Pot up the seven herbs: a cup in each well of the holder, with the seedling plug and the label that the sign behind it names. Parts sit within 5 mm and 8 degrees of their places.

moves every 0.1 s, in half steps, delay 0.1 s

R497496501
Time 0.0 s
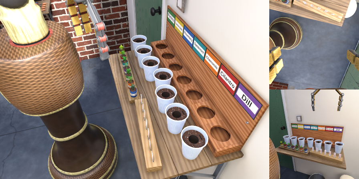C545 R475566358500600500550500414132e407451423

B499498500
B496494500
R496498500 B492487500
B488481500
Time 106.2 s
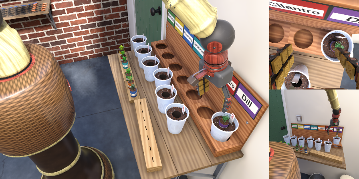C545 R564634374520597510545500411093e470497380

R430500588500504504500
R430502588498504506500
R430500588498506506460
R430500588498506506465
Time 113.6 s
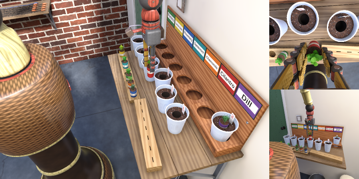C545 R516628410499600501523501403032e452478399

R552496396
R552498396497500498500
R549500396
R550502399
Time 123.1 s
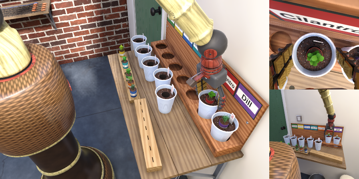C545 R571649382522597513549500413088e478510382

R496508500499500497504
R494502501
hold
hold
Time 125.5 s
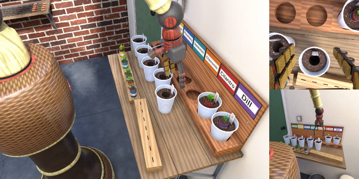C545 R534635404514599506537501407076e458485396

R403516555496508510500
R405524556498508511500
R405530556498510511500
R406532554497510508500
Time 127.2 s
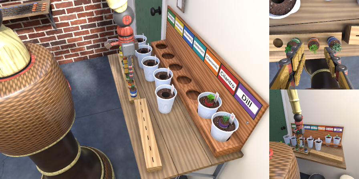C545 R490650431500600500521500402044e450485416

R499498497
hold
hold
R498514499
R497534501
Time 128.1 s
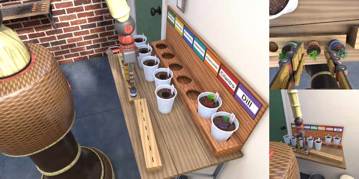C545 R490661431500600500521500402044e456494419

R497512498
hold
hold
R498496499500500500486
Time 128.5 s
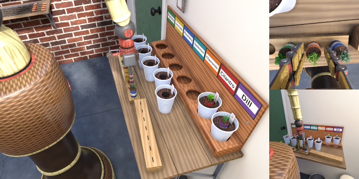C545 R489663431500600500520500402044e457495419

hold
hold
hold
R498498499
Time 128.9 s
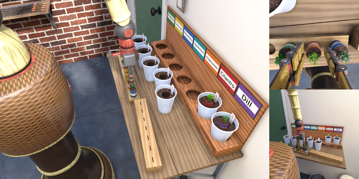C545 R489663431500600500521500402042e457495419

hold
hold
hold
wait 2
R498476499
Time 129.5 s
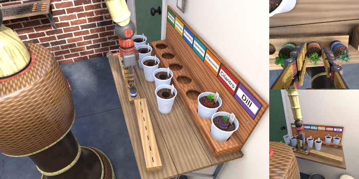C545 R489663431500600500521500402032e457495419

R499454497
R505424496
R506408490500498500500
R521400482500496500500
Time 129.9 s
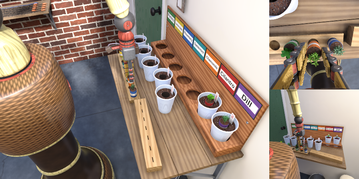C545 R491650430500600500521500402032e450485416

R530406472
R547428459499496502500
R563452445
R574470436500496500500
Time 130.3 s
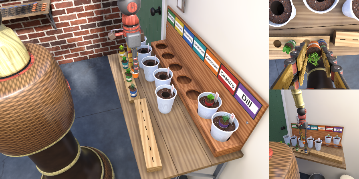C545 R500634422500600500524500403032e446477408

R578476433
R577480431500496500500
R575486431
R571494436498496499500
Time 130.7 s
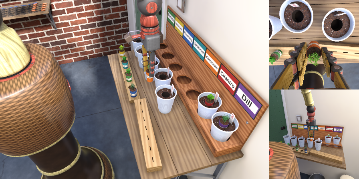C545 R517631408499600501526501403032e453479400

R565504442
R551510457498498499500
R530514472498498499500
R512508489
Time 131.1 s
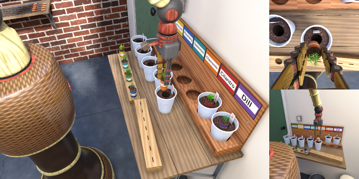C545 R528633398499600500528501404032e460485395

hold
hold
hold
hold
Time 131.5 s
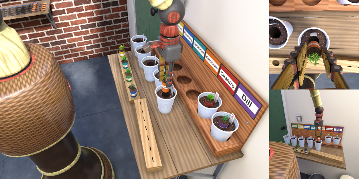C545 R528634397500600500528500404032e460485395

hold
R499496502
hold
hold
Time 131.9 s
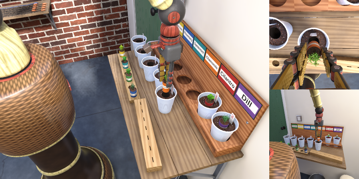C545 R529634397500600500528500404032e460485395

hold
R499512502
R499528502
R496542502
R497546501
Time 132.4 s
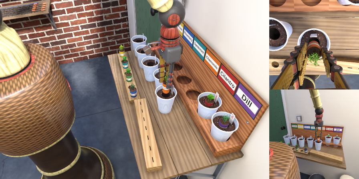C545 R529638398500600500528500404032e463489395

R497544501
R496538500
R494528501
R494522501501500498507
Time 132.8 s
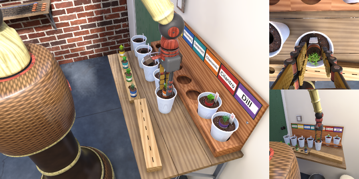C545 R529648398499600500528500404032e467495395

hold
R497500501
hold
hold
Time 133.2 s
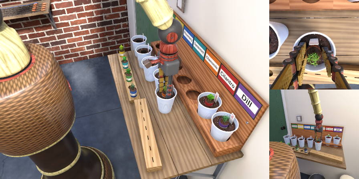C545 R529650398500600500528500404039e467496395

hold
hold
hold
R496496500
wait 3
R497480501499498497500
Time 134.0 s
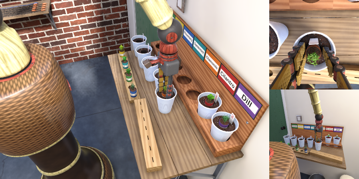C545 R529650398500600500528500404039e467496395

R497466501502494494500
R499466502506488487500
R496480502508482484540
R497488501509478482540
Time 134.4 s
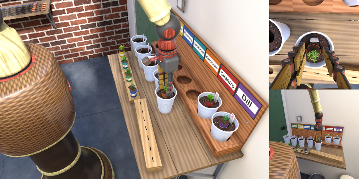C545 R529645398506600503534501406039e463491394

R499488502510478480540
R497488501508478479540
R498488499507480481540
R497490501505488489540
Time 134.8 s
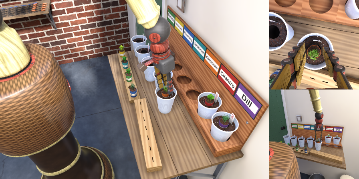C545 R529643398519597511549500413039e457489391

R497494501503496495540
R499496502501498498540
R497498501500500500540
R497498501500500500540
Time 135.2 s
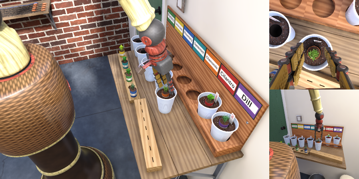C545 R529643398522597514552500415055e456489390

R496498500500500500539
R496496500
hold
hold
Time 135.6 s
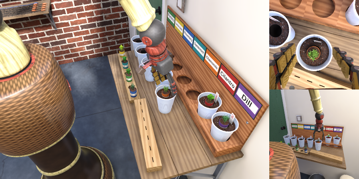C545 R529643398522597514552500414090e456489390

hold
hold
hold
hold
R496516500
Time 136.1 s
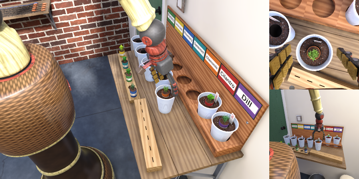C545 R529643398522597514552500415098e456489390

R496536500
R496544502
R499534502
R497518501
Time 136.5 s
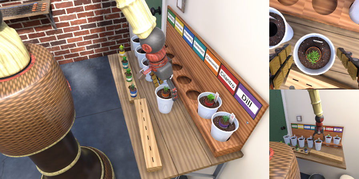C545 R529651398522597514552501414098e459495390

R496502500
hold
R496496500500500500487
hold
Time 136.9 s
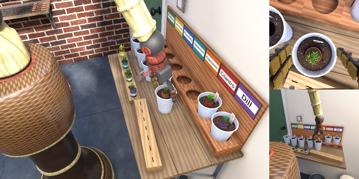C545 R529652398522597514552500415098e459496390

hold
Re520494506
hold
hold
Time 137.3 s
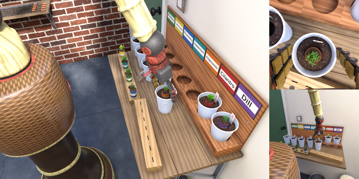C545 R529652398522597514552501414088e460495390

hold
hold
R497480501498500499495
R501460503
R516438508
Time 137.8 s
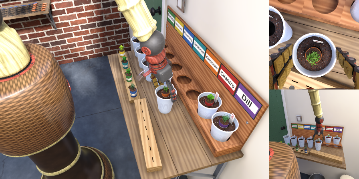C545 R529650398522597513552500415088e459492390

R535430513502502501500
R551434516
R563450521500502500500
R571474526
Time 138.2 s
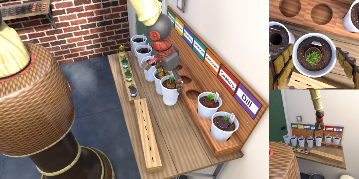C545 R538637401522597513551500414088e460487392

R579494529499502497500
R577502528501502498500
R568502524501502498500
R552500519
